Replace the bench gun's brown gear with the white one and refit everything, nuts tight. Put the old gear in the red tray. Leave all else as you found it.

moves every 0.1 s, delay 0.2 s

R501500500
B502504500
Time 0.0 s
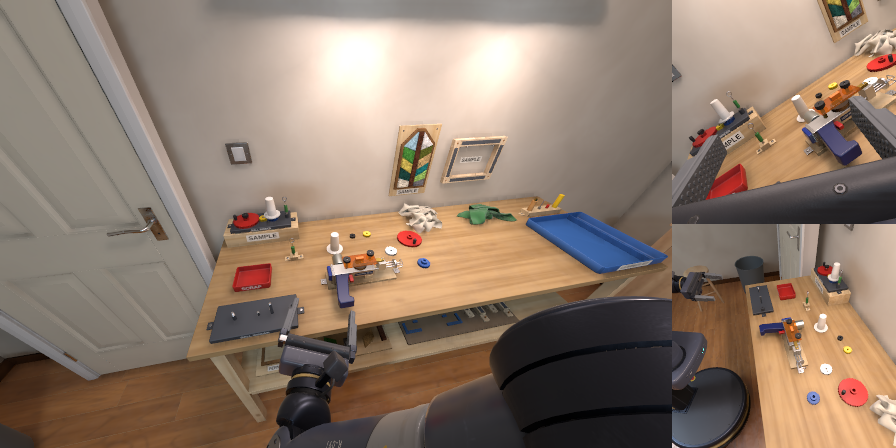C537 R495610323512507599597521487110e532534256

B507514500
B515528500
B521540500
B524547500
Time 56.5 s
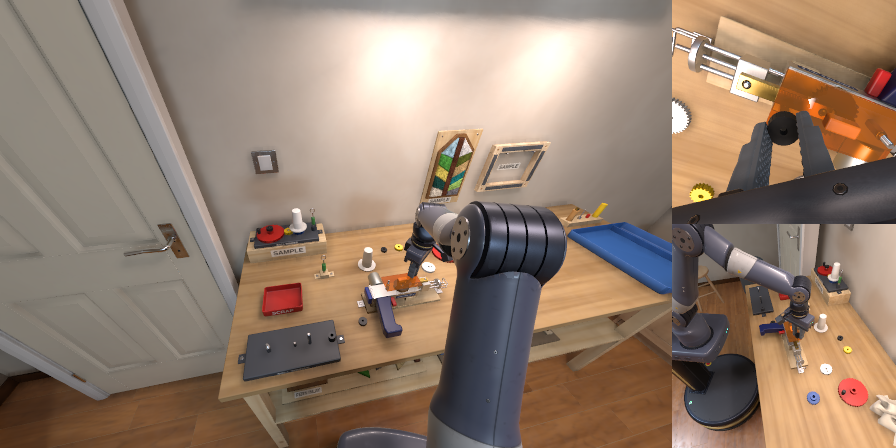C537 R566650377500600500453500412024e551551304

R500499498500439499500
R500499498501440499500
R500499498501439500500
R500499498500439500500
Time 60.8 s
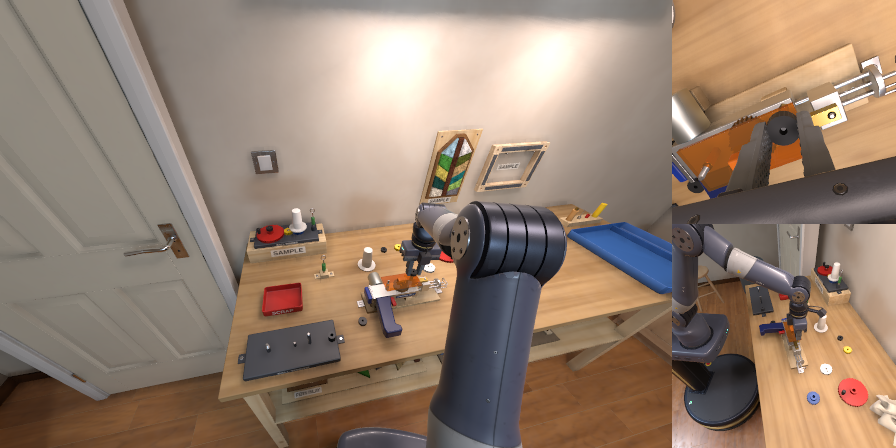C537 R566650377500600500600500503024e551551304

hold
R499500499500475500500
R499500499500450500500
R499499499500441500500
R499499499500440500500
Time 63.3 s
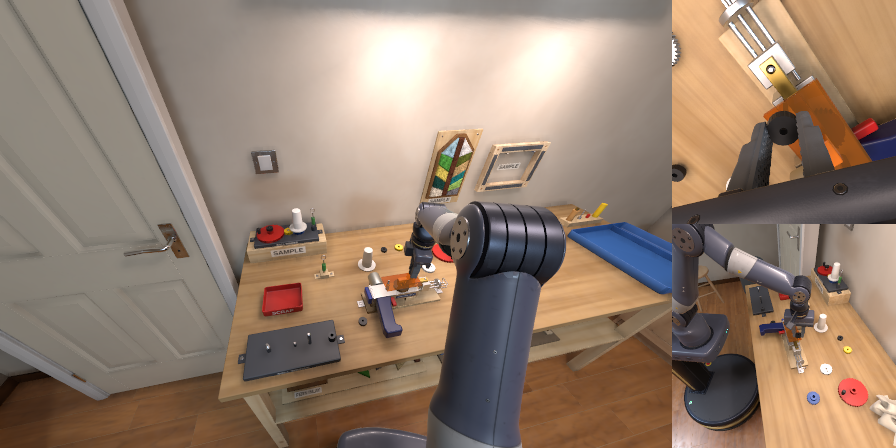C537 R566650377500600500507500400024e551551304

R500499498501440500500
R500499499501444500500
R500499499501466500500
R500499499501487500500
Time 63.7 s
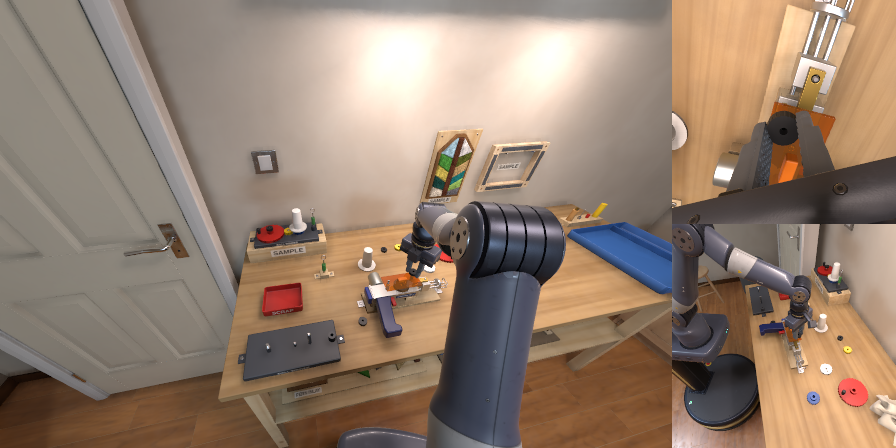C537 R566650377500600499582500442024e551551304

hold
hold
R500499499500523500510
R500499499500546500507
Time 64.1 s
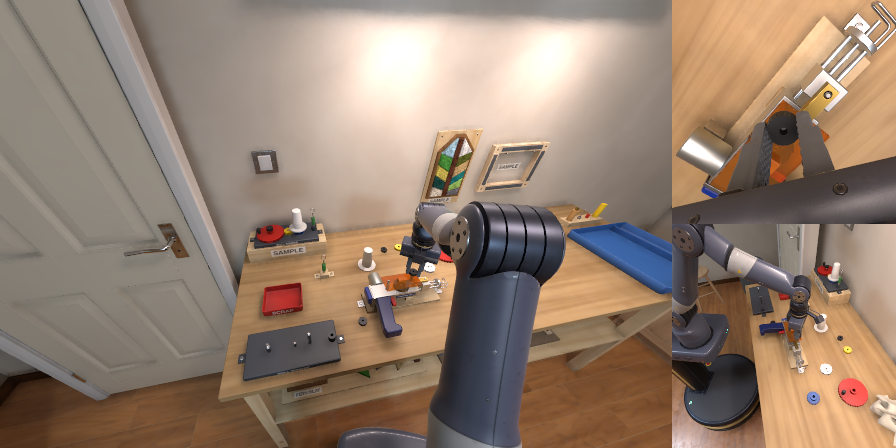C537 R566650377500600500592500461024e551551304

R500499500501554500500
R500499500501554500500
R500499499500553501500
R500500499500553501500
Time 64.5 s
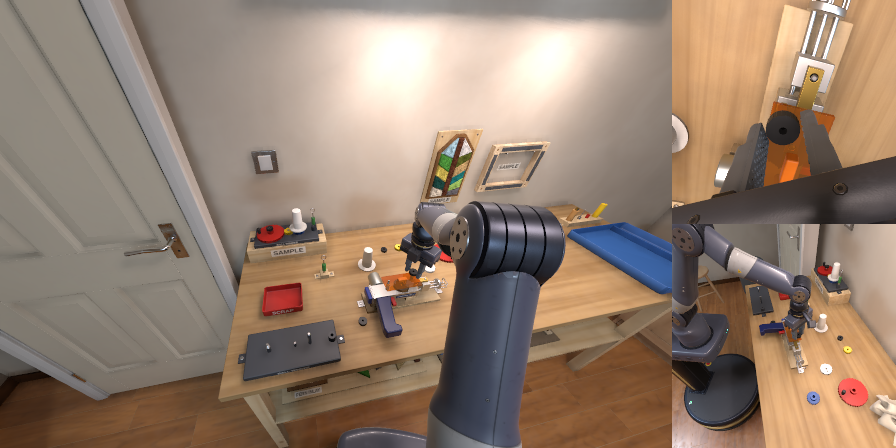C537 R566650377500600500549500413031e551551304

R501500499500554500500
R501499499499554500500
R500499499499553500500
R500500499500553500500
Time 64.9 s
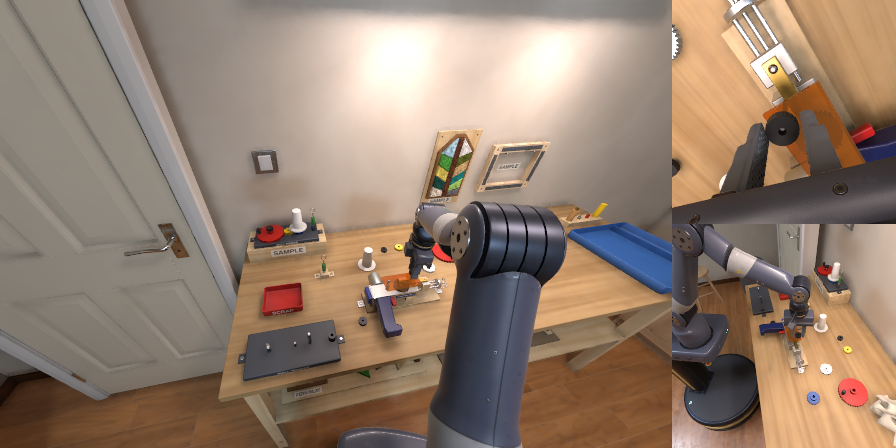C537 R566650377500600500470500405031e551551304

R500499500500554500500
R500499500500554501500
R500499499500554501500
R501499499500554500500
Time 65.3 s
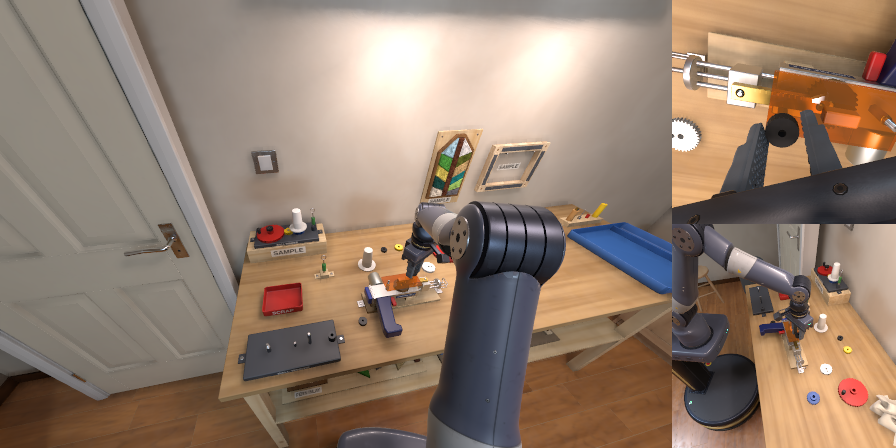C537 R566650377500600500410500457031e551551304

R501499499500554500500
R500500499500550500469
R500500499500531500500
R500499499500511500500
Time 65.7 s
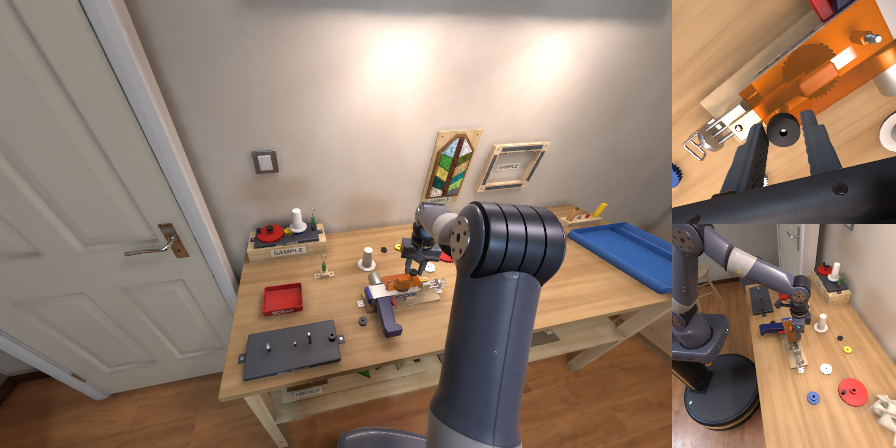C537 R566650377500600500404500527031e551551304

hold
hold
hold
R500499499500477500500
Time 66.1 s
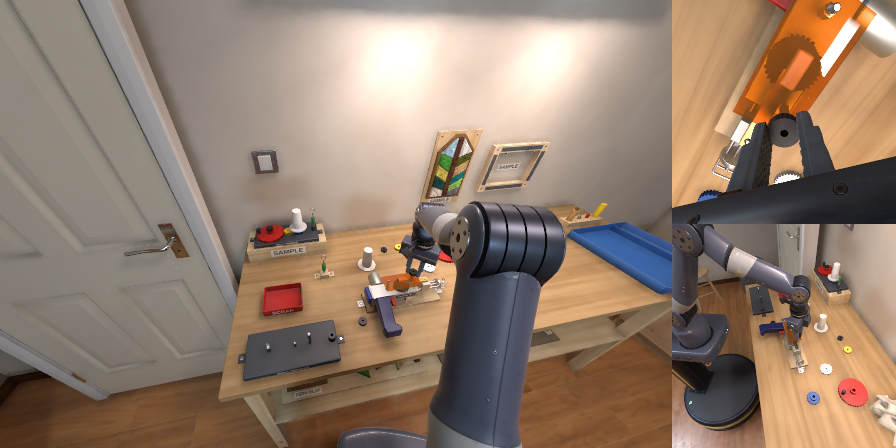C537 R566650377500600500415500553024e551551304

R500499499500454500500
R500499499500447500500
R499499499500446500500
R499498499500446500500
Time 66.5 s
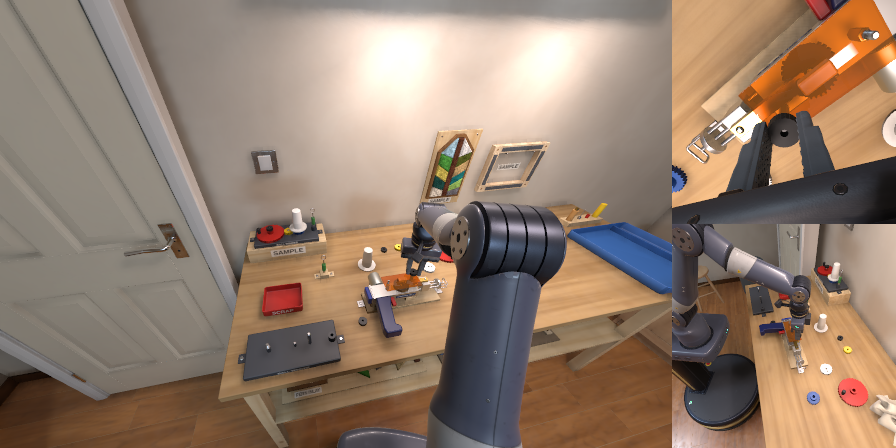C537 R566650377500600500400500501024e551551304

R499498499500446500500
R499498499501446500500
R499498499501446500500
R499498499500446500500
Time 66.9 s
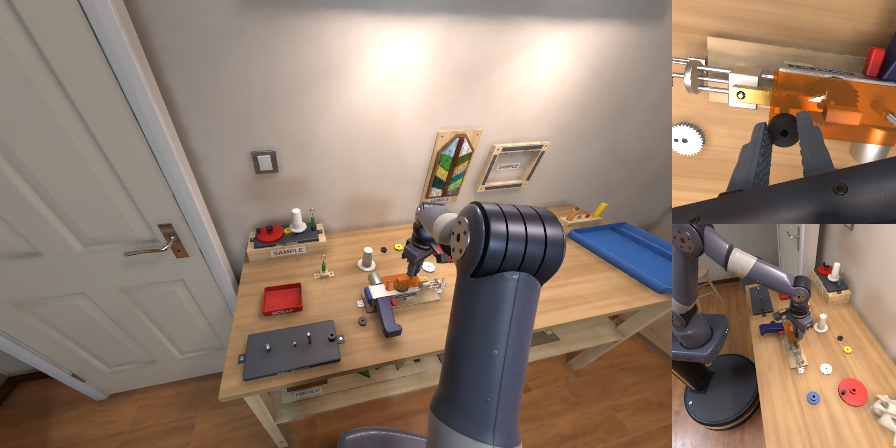C537 R566650377500600500431500427024e551551304

R499498499500445500500
R499497499501446500500
R499497499501446500500
R499497499501446500500
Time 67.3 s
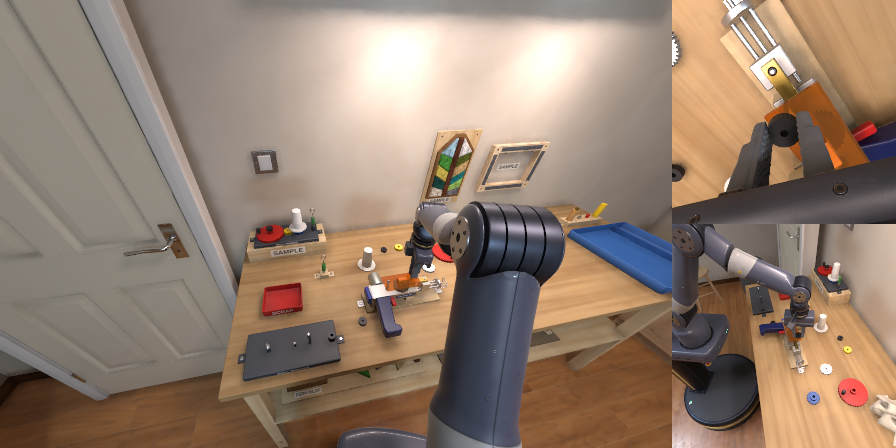C537 R566650377500600499496499400024e551551304

R499497499501446500500
R499497498501445500500
R499498498501449500500
R499499499500469500500
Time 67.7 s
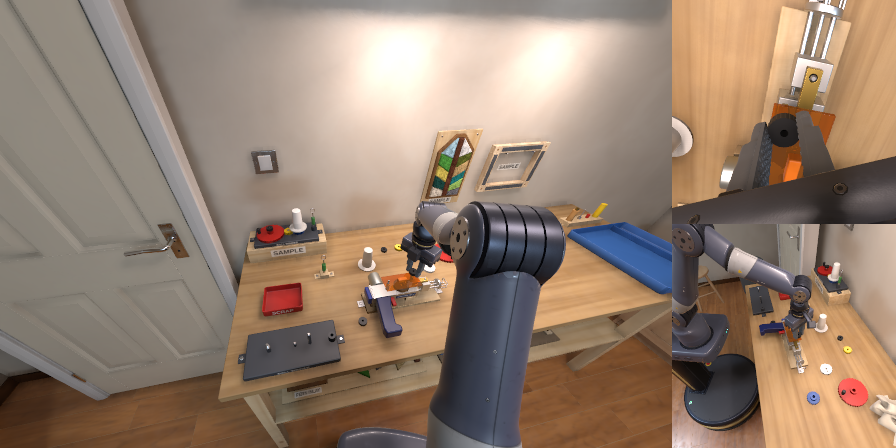C537 R566649377500600500578500437024e551551304

hold
hold
hold
R499494498
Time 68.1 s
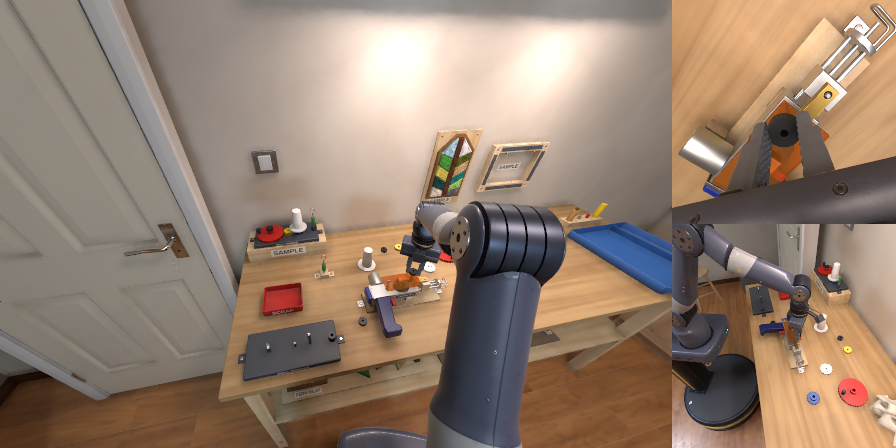C537 R566649377500600500592500461024e551551304

R499489498500503500500
R500489495500514500500
R500493489500528500500
R501496475500540500500
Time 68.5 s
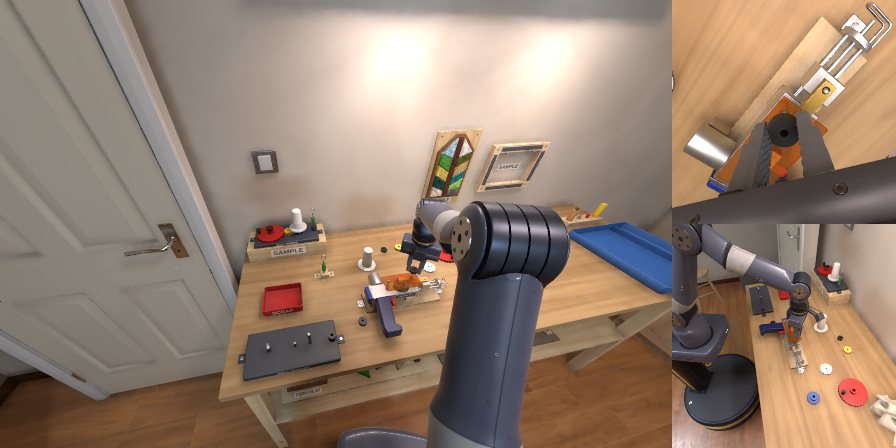C537 R566646376500600500588500453024e551550302

R501497463500546500500
R501499459500547500500
R501501461500548500500
R501505469500548500500
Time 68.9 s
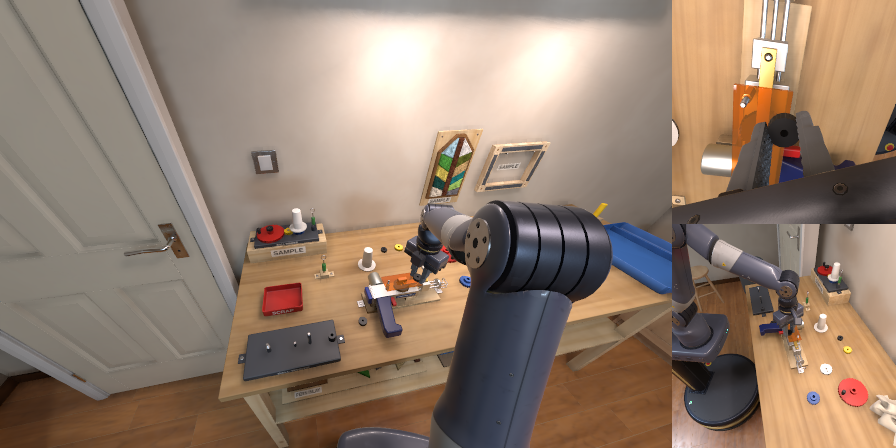C537 R566645362500600500541500409024e550544291

R501509475499550501500
R501515480499550501500
R501520483500550500500
R501526486500551500500
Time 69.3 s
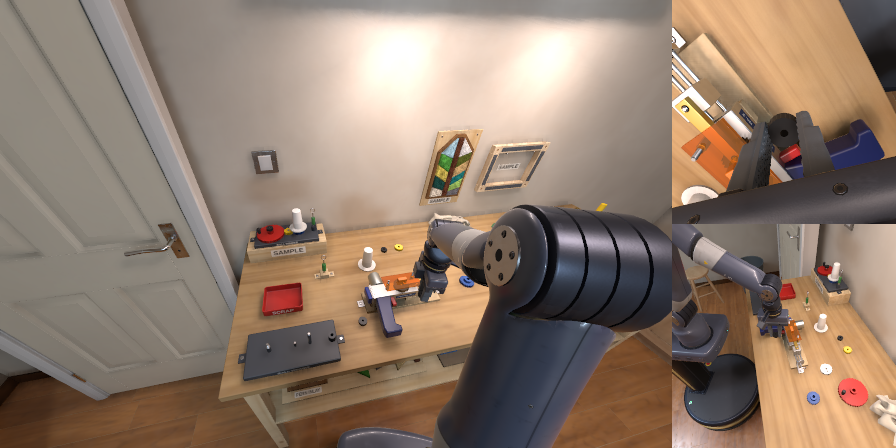C537 R566649351500600500468500405024e549541285

R500530488500550500500
R500532492500547500500
R500532496500541500500
R501527498500529500500
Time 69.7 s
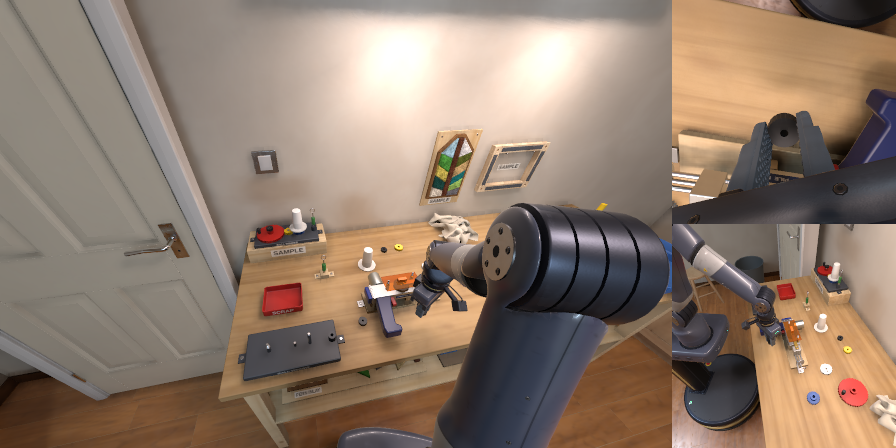C537 R566662346501600500412501453024e551543289

R500520499500517500500
R500514499500508500500
R500511499
R500506499
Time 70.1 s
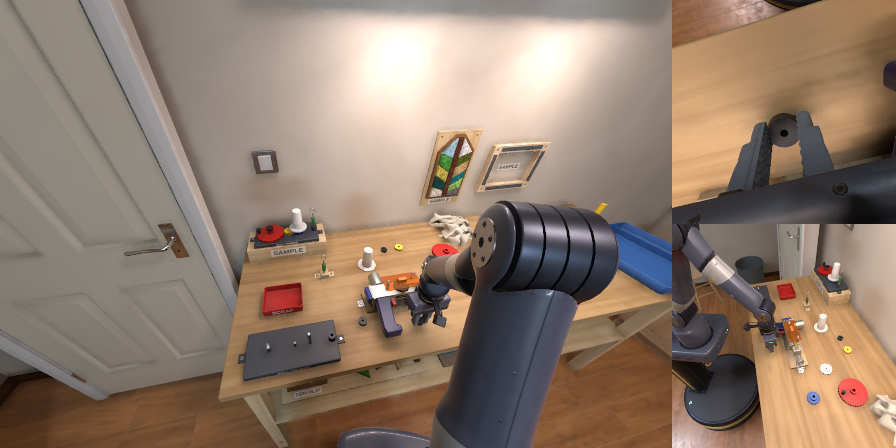C537 R566672346501600500402501482024e552546296

hold
hold
R500500500500500500511
hold
hold
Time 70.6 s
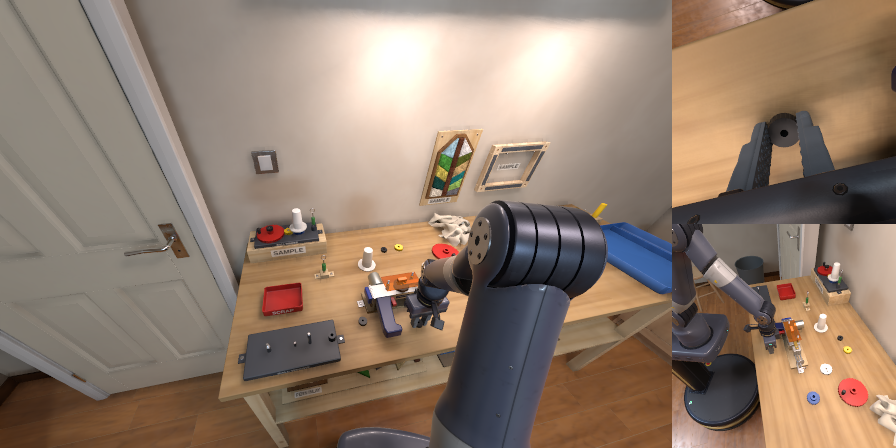C537 R566673346501600500402501482024e553547297

hold
R501496499
R501490499
R501480500501495498497
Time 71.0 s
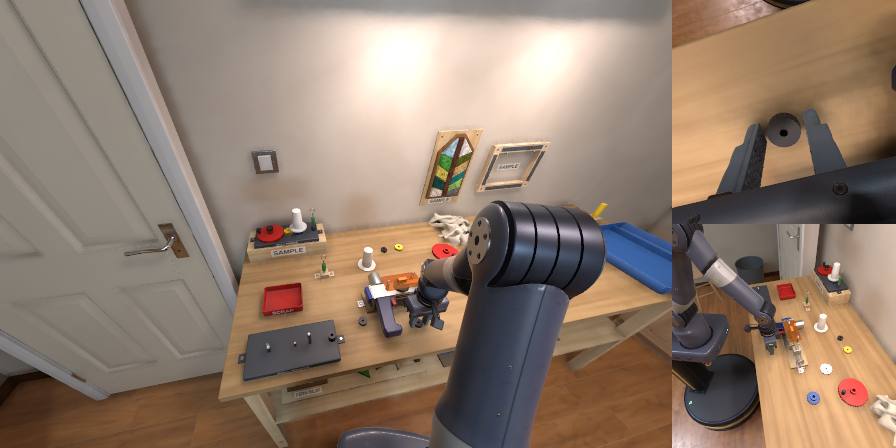C537 R566673346501600500402501482035e553547297

R501469500501487493500
R501463502500479488500
R500463504499473484500
R498465506498470482500
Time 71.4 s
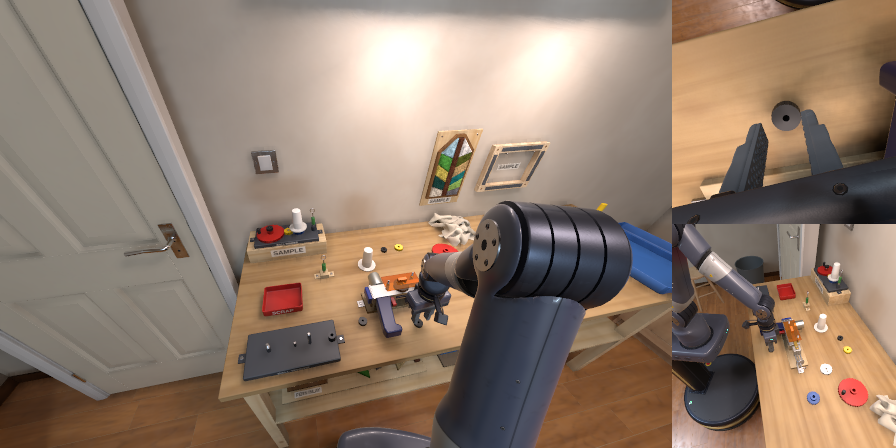C537 R566665346506600501404506473032e550543291

R496469508496470481500
R494475511493471481500
R491480514491472480500
R488486516490473480500
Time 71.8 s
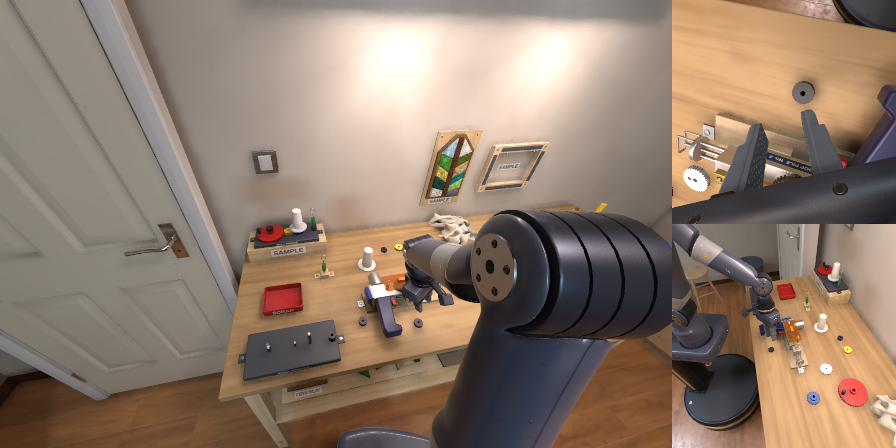C537 R565649349533594505434528430032e542539282

R486491519489474480500
R480495524487475480500
R473497530486477481500
R474498529485479481500
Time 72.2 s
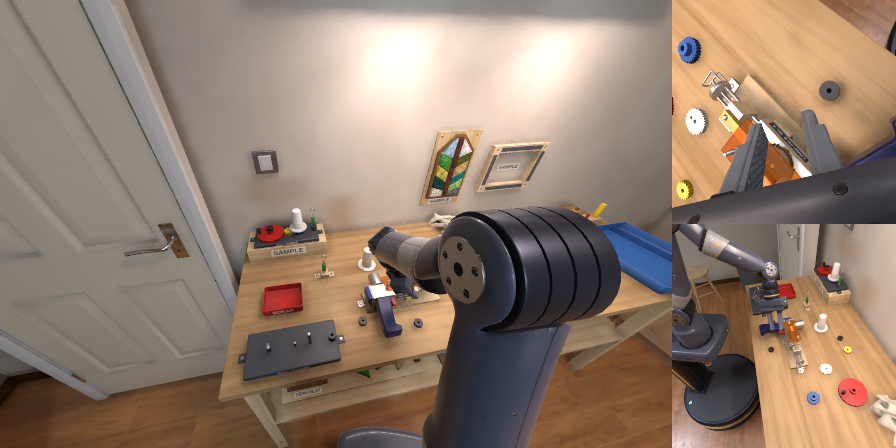C537 R560643356555583509472529408032e537541286

R482499522485482482500
R490501512487486485500
R497503505492491491500
R501503501497496496500
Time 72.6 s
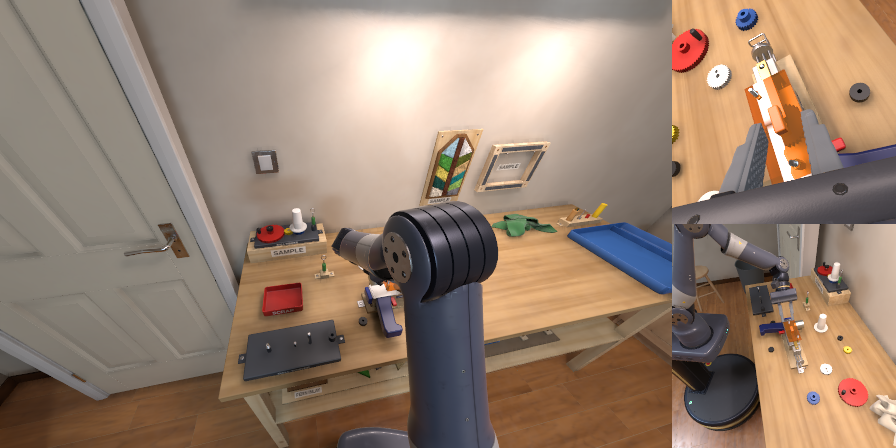C537 R550642369575565512511506401032e525550301

hold
R501500499500500500500
hold
hold
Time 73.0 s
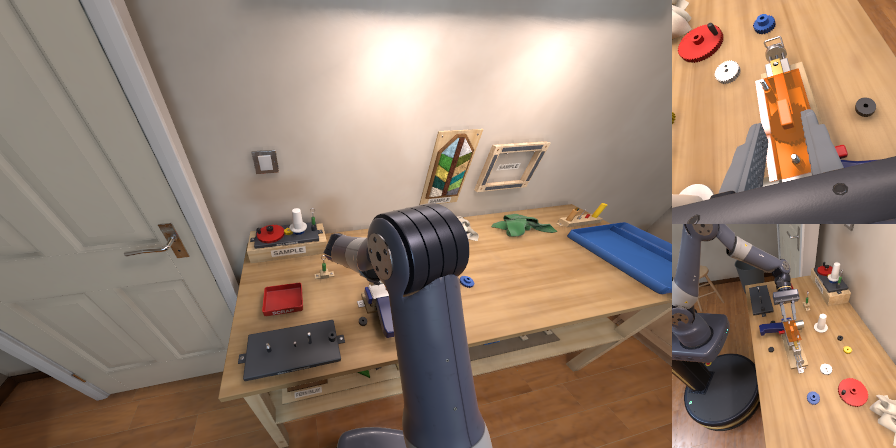C537 R549643370578561513517499401032e524551302

hold
hold
hold
R502499499
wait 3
R503501499500500500494
R507502500
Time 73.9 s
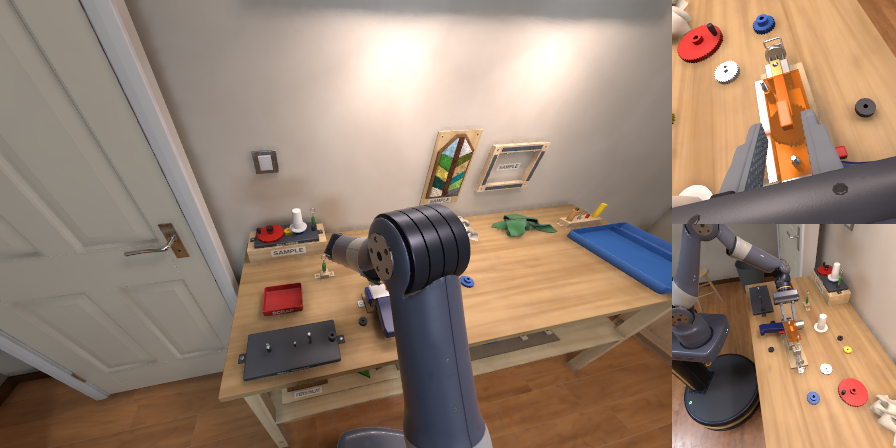C537 R550643370578561513517500401032e524551302

R512504502
R516505503500499500500
R517508502
R515510502
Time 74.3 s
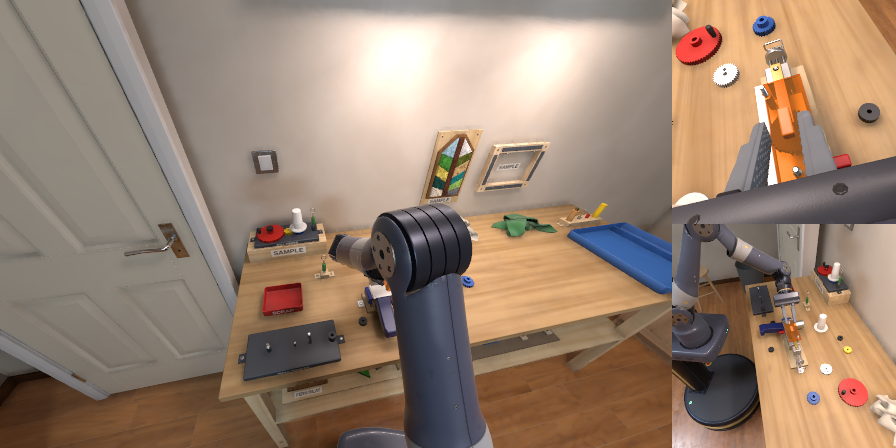C537 R553645371578561513517499402026e525552303

R508509501
R503506500
R501503499
hold
